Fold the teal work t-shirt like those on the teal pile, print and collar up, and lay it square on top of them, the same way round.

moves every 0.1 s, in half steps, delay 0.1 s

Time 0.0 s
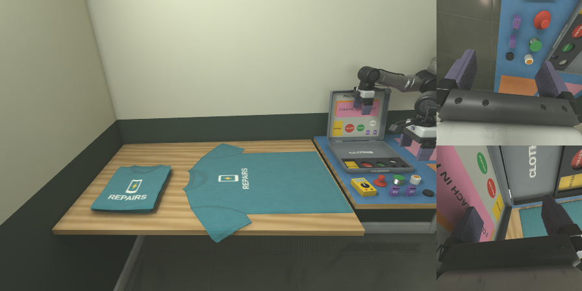C528 R681624558500600500492500400094e760593566 L672624448500600500508500600094e735583397

hold
R500490488 L500490502
R498476468 L501476504
R494464450 L499464506
R495462446 L499462506
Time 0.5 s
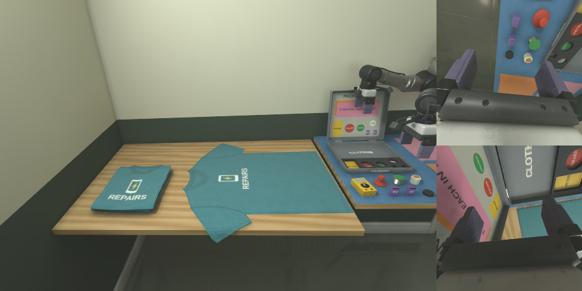C528 R680621554500600500492500400094e760593565 L672621448500600500508500600094e735582397

R496462448 L500462508
R496464450 L502462508
R496472462 L501472506
R498486482 L500486502
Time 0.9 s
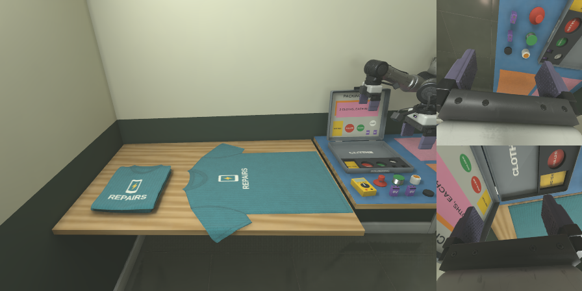C528 R679613543500600500492500400094e756593559 L672613450500600500508500600094e733581397

hold
hold
hold
R500496500 L500496500
R500486500e500486500 L500488500e500486500
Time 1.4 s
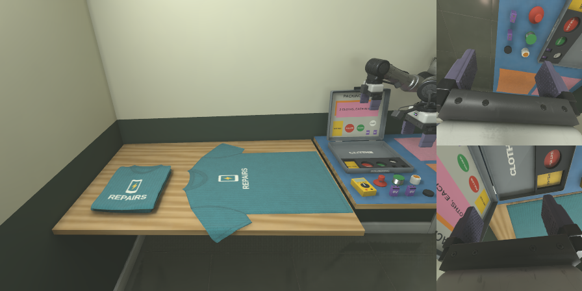C528 R679612542500600500492500400094e755593557 L672612450500600500508500600094e732581397

R500472500e502470500 L500472500e500470500
R498458500e502458500 L498458498e500456500
R500450500e498456500 L500450500e498454500
R500446500e496454501 L500446500e496454499
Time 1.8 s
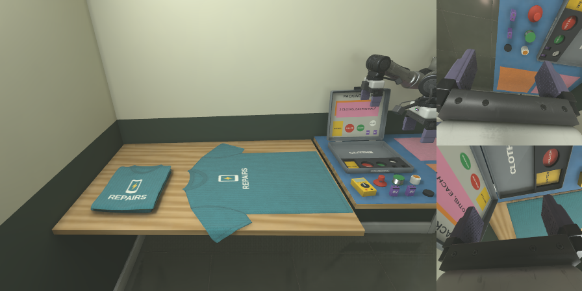C528 R679607542500600500492500400094e755588557 L672606450500600500508500600094e732576397

R500450500e498456500 L500450500e498456500
R500456500e500456500 L500456500e500456500
R500456500e500456500 L502456500e500456500
R500456500e500456500 L500456500e500456500
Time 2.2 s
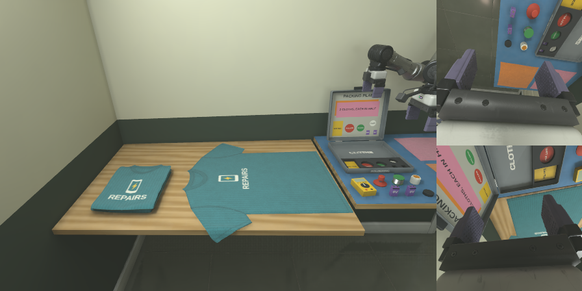C528 R679596542500600500492500400094e754579557 L672596450500600500508500600094e732567397

R500456500e502456500 L500458500e500456500
R500458500e502456500 L500458500e500456500
R500458500e502456500 L500456500e500456500
R500458500e500456500 L500456500e500456500
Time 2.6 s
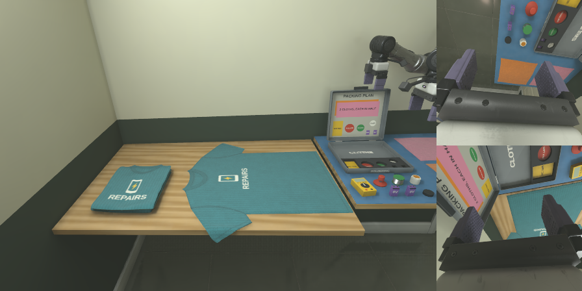C528 R679588542500600500492500400094e754570557 L672588450500600500508500600094e732558397

R500456500e502456500 L500458500e500456500
R500462500e504456501 L500464500e502456500
R500474500e504464501 L500476500e502464502
Re504482501 L500490500e502482502
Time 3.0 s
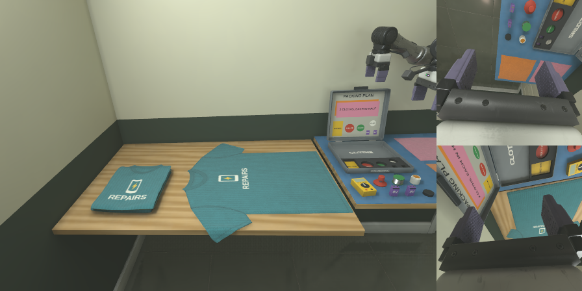C528 R679578542500600500492500400094e754560557 L672578450500600500508500600094e732548397

hold
L500498500
hold
hold
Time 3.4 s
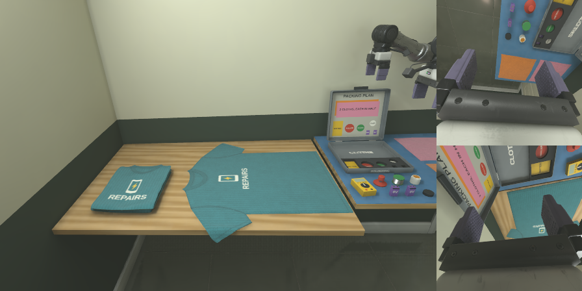C528 R679577542500600500492500400094e755558557 L672577450500600500508500600094e732546397

hold
B505500500
B514500500
B525500500
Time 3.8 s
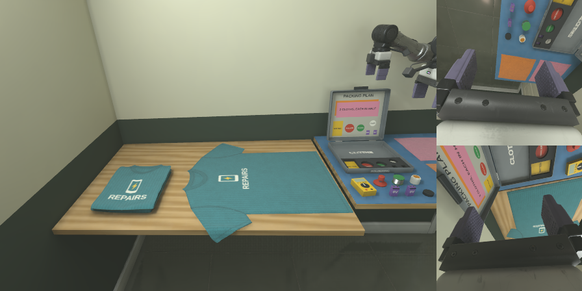C528 R679577542500600500492500400094e754558557 L672577450500600500508500600094e732546397

B534501500
B544501500
B552500500
B559500500
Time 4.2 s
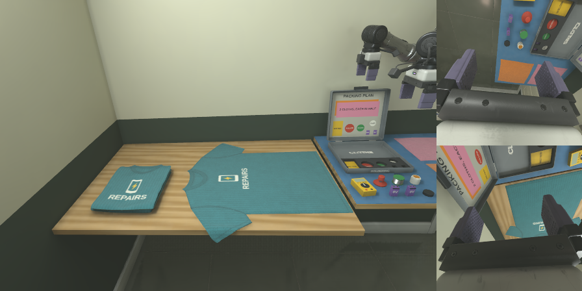C528 R666577543500600500492500400094e741558558 L659577451500600500508500600094e719546398

B564501500
B568501500
B571501500
B573501499
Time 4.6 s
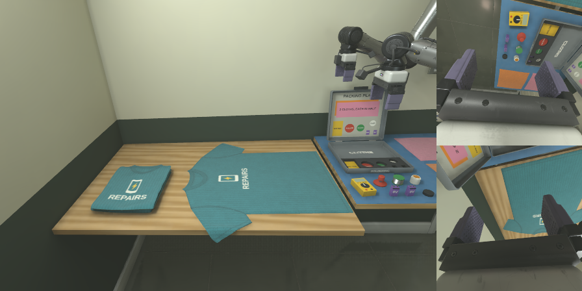C528 R640577545500600500492500400094e716558560 L633577453500600500508500600094e693546400

B572501499
B571501500
B567501500
B562501500
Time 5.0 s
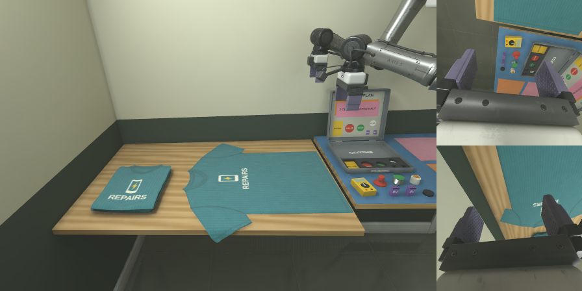C528 R610577547500600500492500400094e686558562 L603577455500600500508500600094e663546402

R502500500 B556501500
B550501500
B541500500
B532500500
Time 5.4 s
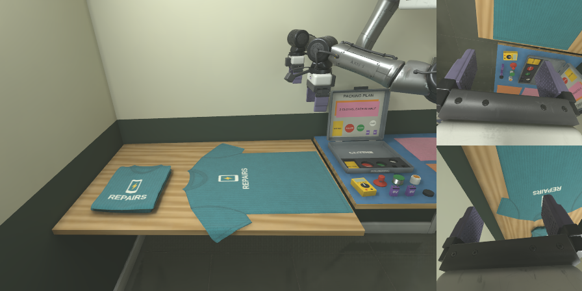C528 R586577548500600500492500400094e662558564 L579577456500600500508500600094e640546404

B521501500
B511501500
hold
hold
